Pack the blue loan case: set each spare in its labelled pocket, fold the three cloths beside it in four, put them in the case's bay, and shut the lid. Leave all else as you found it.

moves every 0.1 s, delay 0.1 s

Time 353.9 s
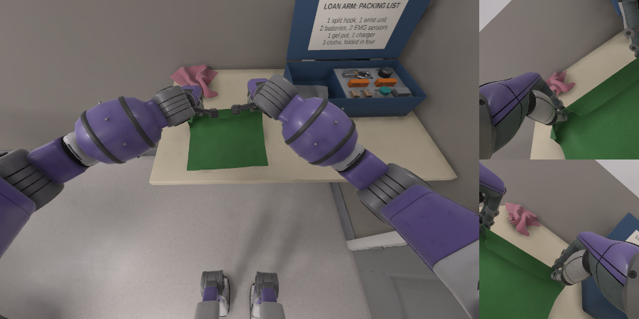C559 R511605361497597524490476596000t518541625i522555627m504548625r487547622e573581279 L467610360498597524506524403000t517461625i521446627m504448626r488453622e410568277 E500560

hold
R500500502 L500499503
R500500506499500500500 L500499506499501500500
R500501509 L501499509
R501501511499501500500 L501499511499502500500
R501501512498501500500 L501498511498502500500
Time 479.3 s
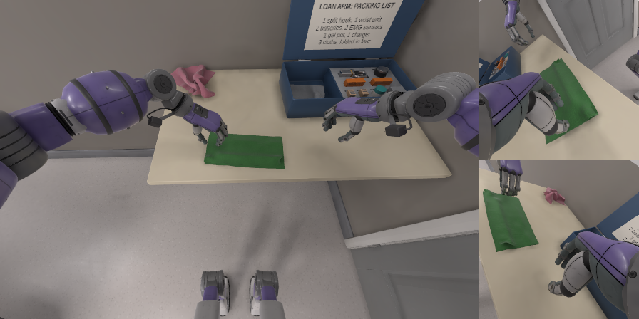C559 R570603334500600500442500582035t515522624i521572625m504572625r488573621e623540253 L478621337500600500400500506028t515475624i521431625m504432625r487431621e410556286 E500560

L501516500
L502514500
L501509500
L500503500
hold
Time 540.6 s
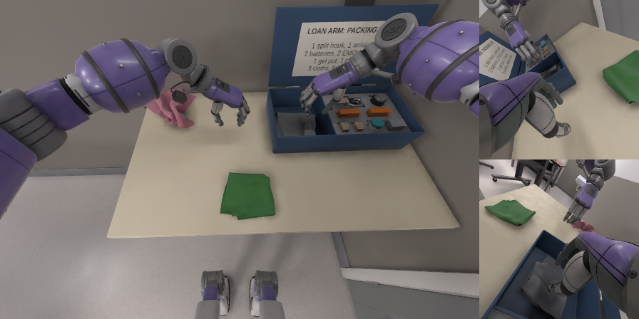C559 R559600352500600500400500499034t515522625i521571625m504572625r488572622e601543286 L494604344500600500400500491041t515481624i521425626m504425625r488425622e417551293 E500560

R500504499
R500505498
R500505497
R500506498
R500506499
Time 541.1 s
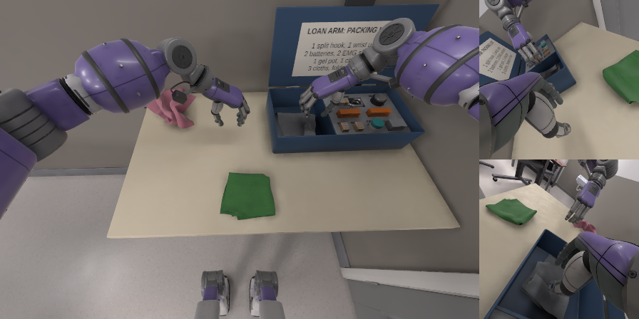C559 R559602351500600500400500499034t515522625i521571625m504572625r488572622e601544285 L494604344500600500400500491041t515481624i521425626m504425625r488425622e417551293 E500560

R500506499
R500505498
R500506497
R500506498
R500506498
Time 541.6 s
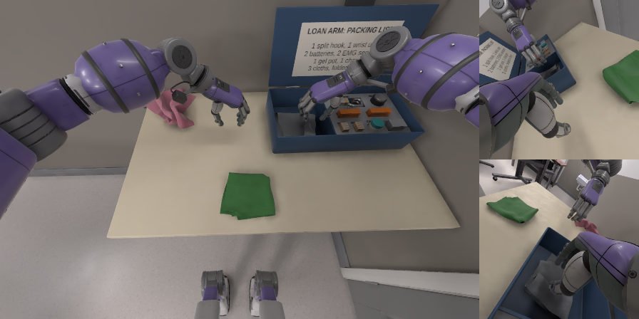C559 R559605350500600500400500499034t515522625i521571625m504572625r488572622e601545284 L494604344500600500400500491041t515481624i521425626m504425625r488425622e417551293 E500560

R499505499
R500505499
R500506499
R500506499
R500506499
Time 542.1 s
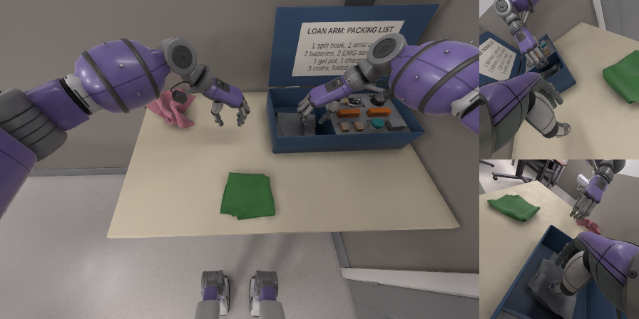C559 R559608349500600500400500499034t515522625i521571625m504572625r488572622e601547284 L494604344500600500400500491041t515481624i521425626m504425625r488425622e417551293 E500560

R500505499
R500505498
R499506498
R500506499
R500506499
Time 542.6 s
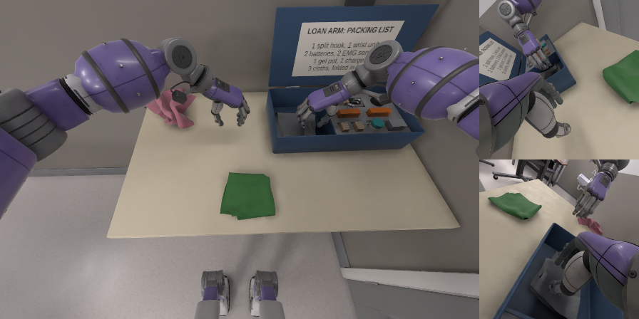C559 R559612349500600500400500499034t515522625i521571625m504572625r488572622e601548284 L494604344500600500400500491041t515481624i521425626m504425625r488425622e417551293 E500560

R500506500
R500506500
R500505500
R500505500
R500506500
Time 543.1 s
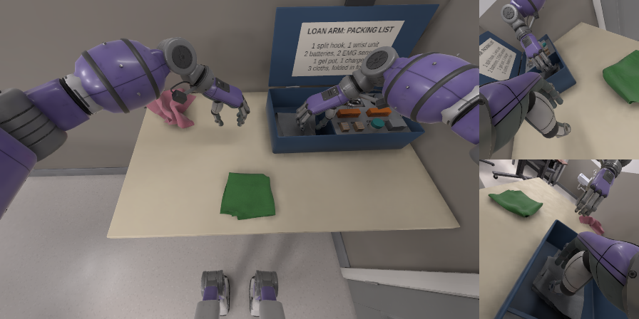C559 R559614348500600500400500499034t515522625i521571625m504572625r488572622e600549284 L494604344500600500400500491041t515481624i521425626m504425625r488425622e417551293 E500560

R500506499
R500506499
R500506500
R500506500
R500505500
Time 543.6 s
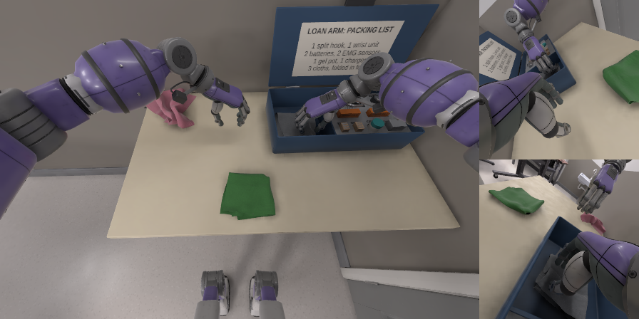C559 R559618348500600500400500499034t515522625i521571625m504572625r488572622e600551284 L494604344500600500400500491041t515481624i521425626m504425625r488425622e417551293 E500560

R500505500
R500506500
R500506500
R500506500
R500506500
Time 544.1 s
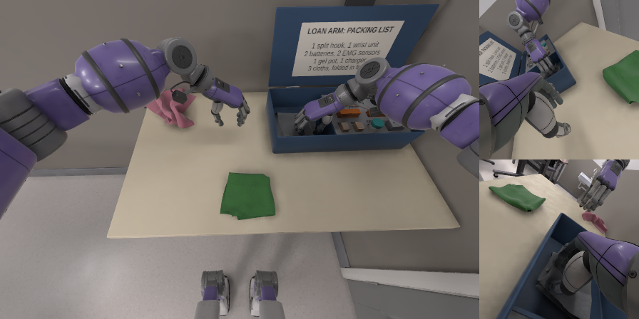C559 R559621348500600500400500499034t515522625i521571625m504572625r488572622e598553284 L494604344500600500400500491041t515481624i521425626m504425625r488425622e417551293 E500560

R500506500
R500506500
R500506500
R500505500
R500505500
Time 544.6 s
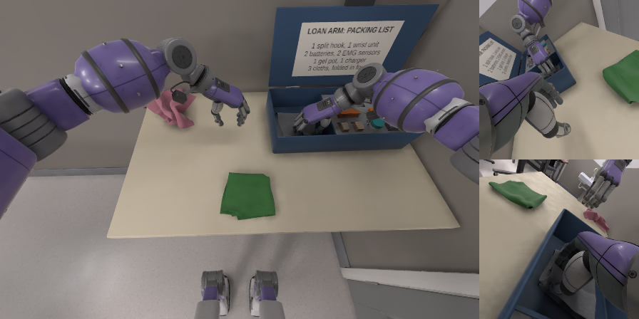C559 R559624348500600500400500499033t515522625i521571625m504572625r488572622e597554284 L494604344500600500400500491041t515481624i521425626m504425625r488425622e417551293 E500560

hold
hold
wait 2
Rt500504500i500498501m500497501r500496500
Rt500506500i500497501m500496501r500495500
Ri500496500m500495500r500494500
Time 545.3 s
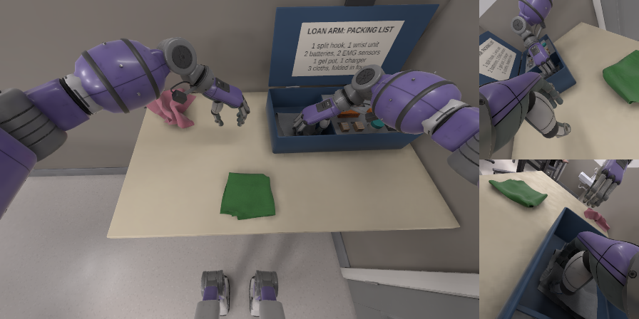C559 R559625348500600500400500499029t515525625i521569626m504569626r488568622e597554284 L494604344500600500400500491041t515481624i521425626m504425625r488425622e417551293 E500560

Rt500505500i500493500m500494500r500494500
Rt500505500i500494500m500494500r500494500
Ri500494500m500495500r500494500
Rt500505500i500493500m500494500r500494500
Rt500505500i500494500m500494500r500494500
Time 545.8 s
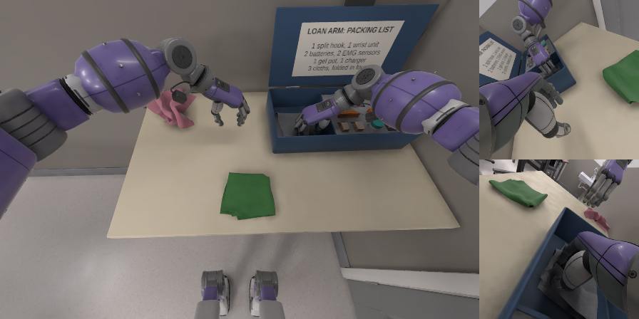C559 R559625348500600500400500499013t515532625i521561626m504561626r488559622e597554284 L494604344500600500400500491041t515481624i521425626m504425625r488425622e417551293 E500560

Rt500505500i500494500m500494500r500494500
Rt500505500i500493500m500494500r500494500
Rt500506499i500493499m500494499r500494500
Rt500506499i500492498m500494499r500494499
Rt499507499i500493498m500494499r500494499
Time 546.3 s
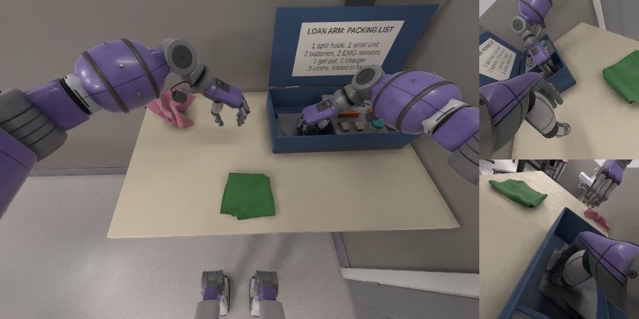C559 R559625348500600500400500499001t516537625i521553626m504552626r488550622e597554284 L494604344500600500400500491041t515481624i521425626m504425625r488425622e417551293 E500560

Rt499502500i500495499m500494500
Rt500507498i499494498m500498499
Rt501516495i499490496m501495497
R500501500t501523492i499487495m501494496
Rt502524492
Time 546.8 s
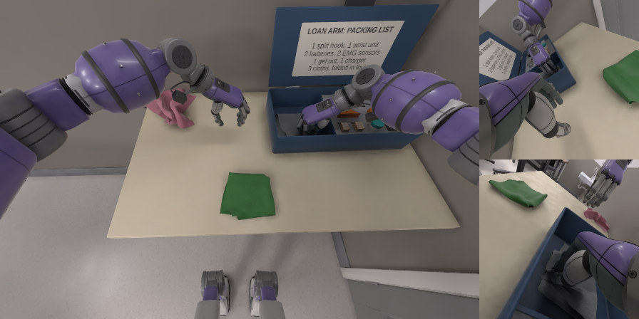C559 R559625348500600500400500499000t516536626i524551626m504551626r488547621e597554284 L494604344500600500400500491041t515481624i521425626m504425625r488425622e417551293 E500560

Ri498487495
hold
Rm501492496
Rt501524491
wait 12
R500494503e500494503 L497500499500499500500
R500486506 L494499497500498500500
R499477510 L490498496500496500500
R498472511 L488498495500495500500
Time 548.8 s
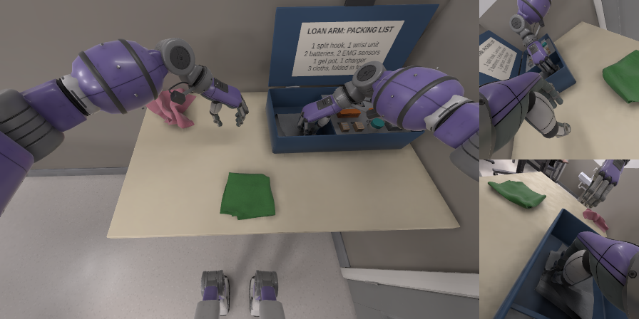C559 R559621350500600500400500499000t516536626i523551626m504551626r488547621e597551286 L492604343500600500401500489041t515481624i521425626m504425625r488425622e415551291 E500560

R498467512 L486498494500495500500
R498466511 L485498493500495500500
R497465508 L485497493500494500500
R496463506e503482504 L485498493500494500500
R496462502500500502500e505483502 L485498493499495500500
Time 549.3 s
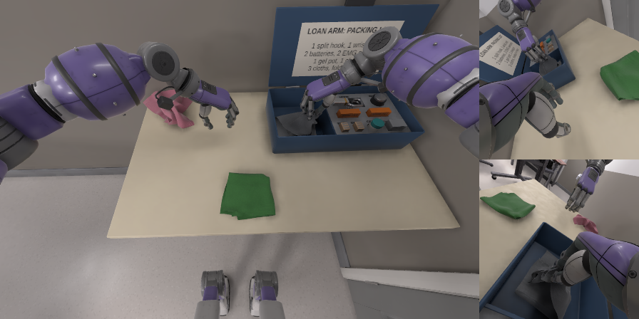C559 R557603355500600500400500499000t516536626i523551626m504551626r488547621e597544289 L484602340500600501402500478041t515481624i521425626m504425625r488425622e406550286 E500560

R496461500500500504500e506485499 L486498493499495500500
R495458499500500506500e506486498 L486498494500494500500
R493456498500500506500e506486498 L486499494500494500500
R491458496500500506500e506486498 L486499493500494500500
R490462496500500506500 L486500493500494500500
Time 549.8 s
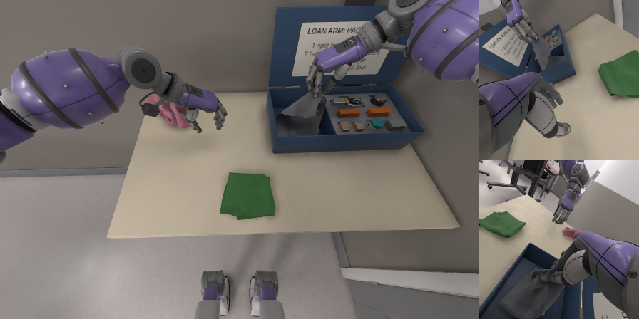C559 R554581355492600500400492499000t516536626i523551626m504551626r488547621e600536288 L477601336500600500405500468041t515481624i521425626m504425625r488425622e399548280 E500560

R490469496500500507500 L487500493500494500500
R489478496499500506500 L488500492500494500500
R487486495500500504500 L487500492500493500500
R484492493 L487500491500493500500
R481496490500500501500 L488500491500493500500
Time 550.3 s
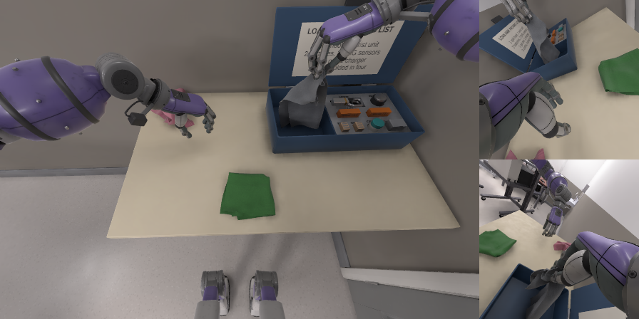C559 R548568352483599500401483499000t516536626i523551626m504552627r488547621e602534287 L470601332500600500410500457041t515481624i521425626m504425625r488425622e392547272 E500560

R480496488 L489500491500493500500
R478497485500500501500 L488500491499493500500
R476497483 L488500491499493500500
R473498480500499501500e504499496 L489501492500493500500
R470498478e504498496 L488500493500493500500
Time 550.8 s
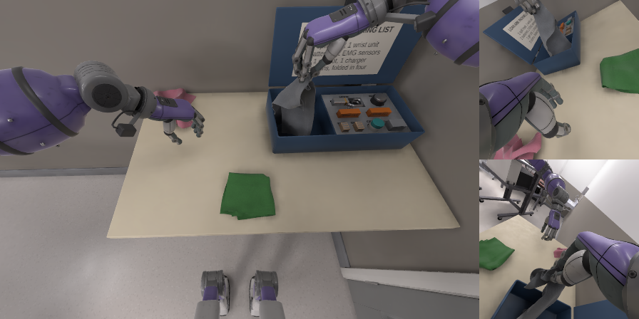C559 R536566345482598500402482499000t516536626i523551626m504552627r488547621e604534285 L464601327500600500416500445041t515481624i521425626m504425625r488425622e387545265 E500560

R468498476499500502500 L488500494500493500500
R467498474 L488500495500493500500
R466498473 L488500497500493500500
R464499471 L487500499500493500500
R464499471500500501500 L487500500500494500500
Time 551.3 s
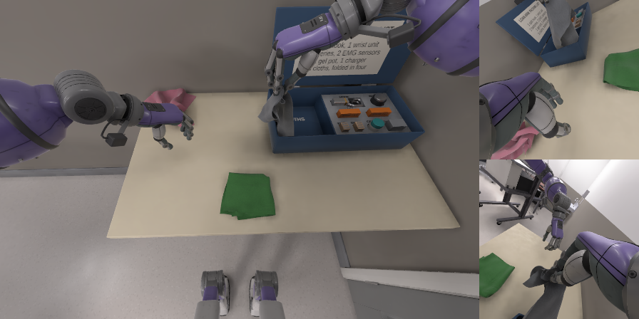C559 R518565331480598500402480499000t516536626i523551626m504552627r488547621e604535285 L457601324500600500424500435041t515481624i521425626m504425625r488425622e384543259 E500560

R466499473e494497506 L488500500500495500500
R472499478e494496506 L491500500500495500500
R479500484e495497505 L493500500500496500500
R490500492500500501500 L496500500
R497500497
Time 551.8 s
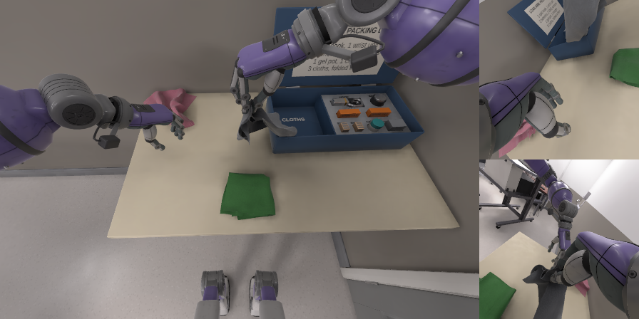C559 R504565319480598500402480499000t516536626i523551626m504552627r488547621e601534288 L452602324500600500430500428041t515481624i521425626m504425625r488425622e382542256 E500560

hold
hold
hold
hold
hold
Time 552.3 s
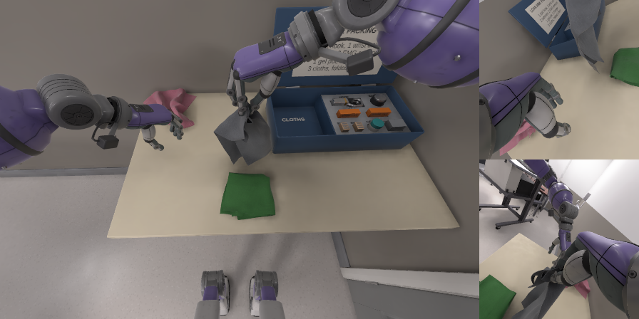C559 R503565319479598500402479499000t516536626i523551626m504552627r488547621e601534287 L452601324500600500430500429041t515481624i521425626m504425625r488425622e382542256 E500560

hold
hold
hold
hold
hold
